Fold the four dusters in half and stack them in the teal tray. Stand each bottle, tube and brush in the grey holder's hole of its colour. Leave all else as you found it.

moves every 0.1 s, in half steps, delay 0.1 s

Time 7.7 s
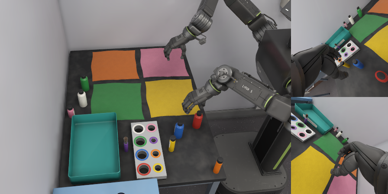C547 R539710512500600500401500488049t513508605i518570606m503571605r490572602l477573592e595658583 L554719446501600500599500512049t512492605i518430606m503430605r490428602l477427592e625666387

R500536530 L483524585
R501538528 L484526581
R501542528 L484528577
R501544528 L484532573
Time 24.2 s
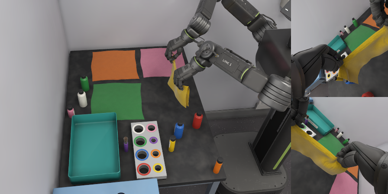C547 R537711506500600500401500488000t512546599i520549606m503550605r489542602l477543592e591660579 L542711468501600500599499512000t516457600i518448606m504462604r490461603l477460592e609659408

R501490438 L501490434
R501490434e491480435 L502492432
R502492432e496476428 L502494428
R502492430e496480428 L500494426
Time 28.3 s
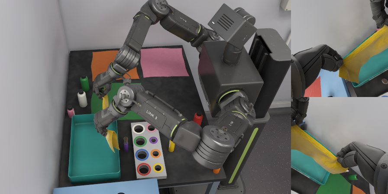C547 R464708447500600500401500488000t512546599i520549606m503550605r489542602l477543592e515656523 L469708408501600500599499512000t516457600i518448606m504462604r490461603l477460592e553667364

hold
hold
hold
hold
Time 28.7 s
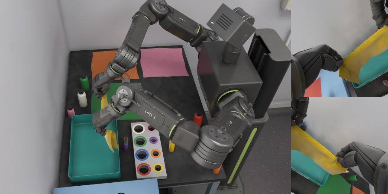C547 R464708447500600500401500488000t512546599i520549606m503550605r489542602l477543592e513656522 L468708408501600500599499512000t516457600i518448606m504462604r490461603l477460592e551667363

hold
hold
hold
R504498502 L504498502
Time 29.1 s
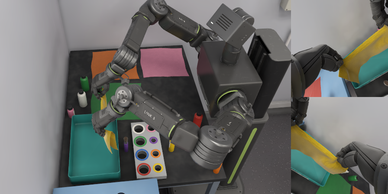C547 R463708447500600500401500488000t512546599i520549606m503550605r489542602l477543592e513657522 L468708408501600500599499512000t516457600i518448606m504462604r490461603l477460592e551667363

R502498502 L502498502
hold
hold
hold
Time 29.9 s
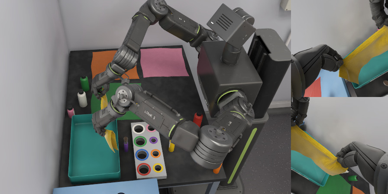C547 R463708447500600500401500488000t512546599i520549606m503550605r489542602l477543592e513657522 L468708408501600500599499512000t516457600i518448606m504462604r490461603l477460592e551667363

hold
hold
hold
hold
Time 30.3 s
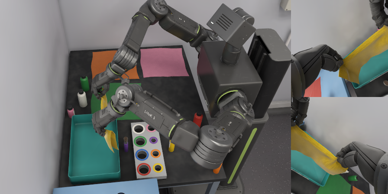C547 R463708447500600500401500488000t512546599i520549606m503550605r489542602l477543592e513657522 L468708408501600500599499512000t516457600i518448606m504462604r490461603l477460592e551667363

hold
hold
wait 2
R500502504 L500500502
R498504504 L496504502
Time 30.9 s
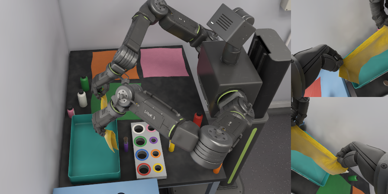C547 R463708447500600500401500488000t512546599i520549606m503550605r489542602l477543592e513657522 L468708408501600500599499512000t516457600i518448606m504462604r490461603l477460592e551667363

R492510504 L492510502
R486514501 L486514501
R482522501 L482522501
R480528501 L480528501500502502500
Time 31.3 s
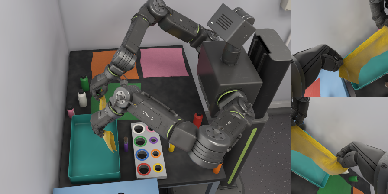C547 R461710447500600500401500488000t512546599i520549606m503550605r489542602l477543592e513658521 L466710408501600500599499512000t516457600i518448606m504462604r490461603l477460592e549667364

R484536503 L484534503
R488540503 L488538503
R496542502 L496542504
R502544502 L500544502
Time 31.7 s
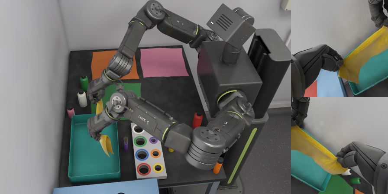C547 R458717447500600500401500488000t512546599i520549606m503550605r489542602l477543592e511661520 L463717408500600500599500512000t516457600i518448606m504462604r490461603l477460592e547670364

R504544502 L504546502
R506546502t505521486 L506544502e494512500
R508544504 L508544502
R510540505 L510540503
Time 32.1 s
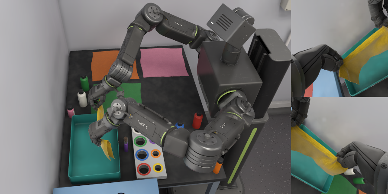C547 R459725447500600500401500488000t512546599i520549606m503550606r489542602l477543592e509664520 L463725408500600500599500512000t516457600i518448606m504462604r490461603l477460592e546673364

R516536505 L516538503
R522536505 L522536503
R530534506 L530532504
R532530506 L534528506
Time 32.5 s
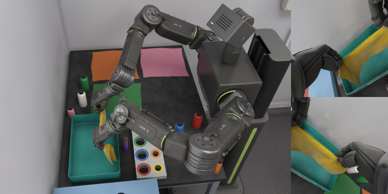C547 R461732447500600500401500488000t512546599i520549606m503550606r489542602l477543592e508666520 L466732409500600500599500512000t516457600i518448606m504462604r490461603l477460592e546675363

R532522506 L532522506
R528516505 L528518505
R522510505 L522512505
R514508505 L516506503
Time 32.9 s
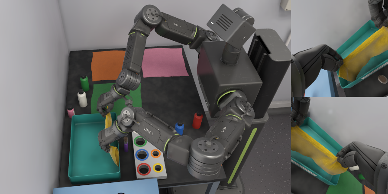C547 R466736448500600500401500488000t512546599i520549606m503550606r489542602l477543592e508667521 L471736409500600500599500512000t516457600i518448606m504462604r490461603l477460592e548677360

R508504504 L510502503
hold
hold
hold
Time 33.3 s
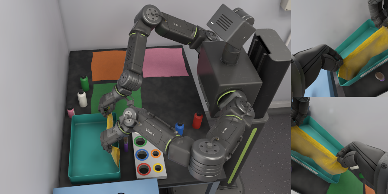C547 R467737448500600500401500488000t512546599i520549606m503550606r489542602l477543592e508667521 L472737410500600500599500512000t516457600i518448606m504462604r490461603l477460592e549678360

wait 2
L500500502
R500500502
R498500502 L496502500
R496502502e500500494 L494502500
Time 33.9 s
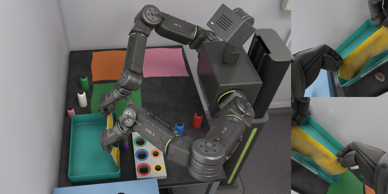C547 R467737448500600500401500488000t512546599i520549606m503550606r489542602l477543592e508667521 L472737410500600500599500512000t516457600i518448606m504462604r490461603l477460592e549678360

R492504502 L492504500
R490506501 L490506499498498500500
R486508501 L486508499e485496511
R484510501 L484510499
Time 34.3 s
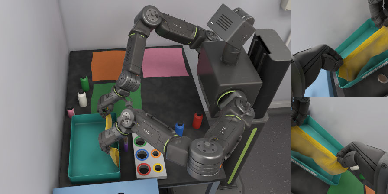C547 R466738448500600500401500488000t512546599i520549606m503550606r489542602l477543592e508667520 L470738409500600500599500512000t516457600i518448606m504462604r490461603l477460592e548678360

R480512501 L480512499
R478514499e488528497 L478514499
R476516499e484538499 L476514499500500502500
R476516501e484538499 L476516499
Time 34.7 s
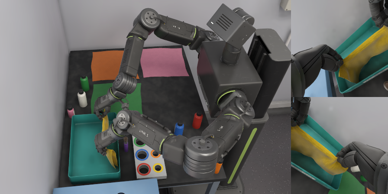C547 R462740447500600500401500488000t512546599i520549606m503550606r489542602l477543592e506669519 L466741409500600500599500512000t516457600i518448606m504462604r490461603l477460592e545678362

R474518501 L474516499
R474518501500502502500 L474516499500500502500
R474518499500502504500 L476518499
R474518499 L476518497500500504500
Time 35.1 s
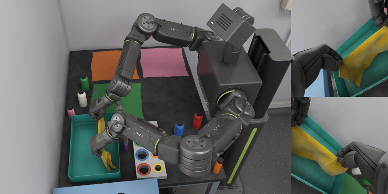C547 R457744447500600500401500488000t512546599i520549606m503550606r489542602l477543592e504675518 L461744408500600500599500512000t516457600i518448606m504462604r490461603l477460592e542679364

R476518499498500504500 L476518497
R476518501 L476518499498500504500
R476518501498500504500 L476518499
R476520501500500504500 L476520499500500504500
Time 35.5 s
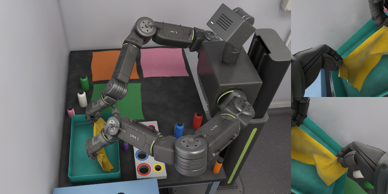C547 R452747446498600500401498489000t512546599i520549606m503550606r489542602l477543592e503678517 L457747408498600499599502512000t516457600i518448606m504462604r490461603l477460592e539682366

R476520499 L476520499500500504500
R478520499500500504500 L478520499
R478522499 L478520497
R478522501 L478522499500500504500
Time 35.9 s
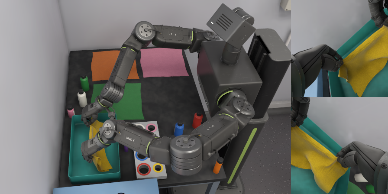C547 R448751445497600500401497489000t512546599i520549606m503550606r489542602l477543592e503682514 L452751407497600499599503512000t516457600i518448606m504462604r490461603l477460592e536684368

R478522501500500504500 L478522499
R478524501e494536492 L478522499500500504500e481512519
R480524499498500504500e494540494 L480522497
R480524499498500504500e494544494 L480522497498500504500
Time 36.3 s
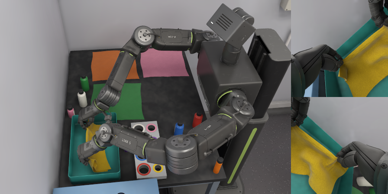C547 R443755445495600500401495488000t512546599i520549606m503550606r489542602l477543592e502686512 L448756406495600499599505512000t516457600i518448606m504462604r490461603l477460592e533687370

R480524501 L482524499
R482524501500500504500 L484526499500500504500
R484524501500500504500 L484524499500500504500
R486524501 L486524499500500504500
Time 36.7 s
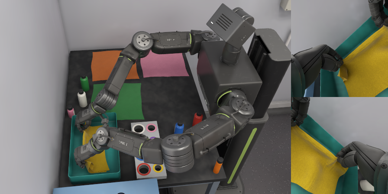C547 R440760445494600499401494488000t512546599i520549606m503550606r489542602l477543592e502693511 L444760406494600499599506512000t516457600i518448606m504462604r490461603l477460592e531689372

R488524501500500504500 L488522499
R490520501498500504500 L490520499500500504500
R492516502498500504500 L492518500
R494514502 L494514500
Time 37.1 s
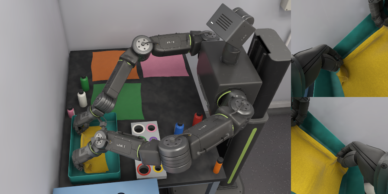C547 R437764444492600499401492488000t512546599i520549606m503550606r489542602l477543592e502696509 L441764406492600499599508512000t516457600i518448606m504462604r490461603l477460592e529692374

R496512502500500504500 L496512500500498502500
R496510502 L498510500
Rt505521485m501488494e498520498 L498506500498500502500
R498504502
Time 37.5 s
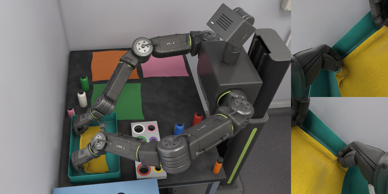C547 R436766444490599499401490488000t512546600i520549606m503550606r489542602l477543592e502698508 L441767405491600499599509512000t516457600i518448606m504462604r490461603l477460592e528694374

R500502504
L502500502
hold
hold
hold
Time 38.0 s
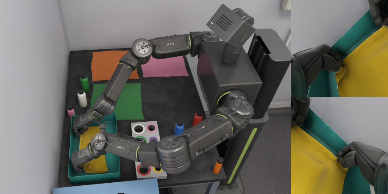C547 R436767444490599499401490488000t512546599i520549606m503550606r489542602l477543592e502700509 L440767405490600498599510512000t516457600i518448606m504462604r490461603l477460592e528695375

L504498500
R504498504t503511493i497484493m501493496r500503500l499504500 L506498500502500502500t500487492i499519492m500501498r499496500l499496500
Rt501492502i498497498m500501499r500507500l499510501 L508498502t497505501i500506497m499490501r500491500l498490501
R506498504t500478505i498506499m500506500r500516501l500512500 L508498502t496519504i500497499m499487501r499484500l499481501
Rt501475505i498508499m500507500r500512500 Lt496522505i499495499m500483502r500489500l501486500
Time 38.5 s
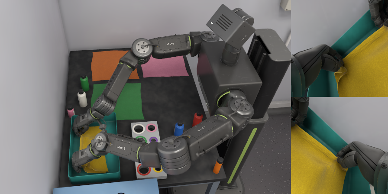C547 R436767444490599499401490488000t512544599i519550606m503551605r489547602l476550592e502700509 L441767405490599499599510512000t516459600i518448606m504456604r489455602l475453593e529695374

Rt501477504m500508500l501506499 Lt497519503m500488501r501492500
Rt500492501l500504500 Lt499507501i500497500m500494500r501495500l501498499
Rt500499500i500501500m501504500l500503500 Lt500501500m500498500
Rt500502500i500499500
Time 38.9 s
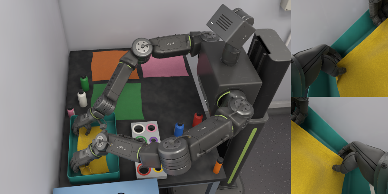C547 R436767444490599499401490488025t513520605i518557605m503557605r489557602l477558592e502700509 L441767405490599499599511512023t512479604i518443605m503443605r490444602l477442592e529695373

Ri500499500
Rt500501500
Rm500501500
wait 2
Rm499500500
hold
L502498504
Rm500500501 Lm500500501
hold
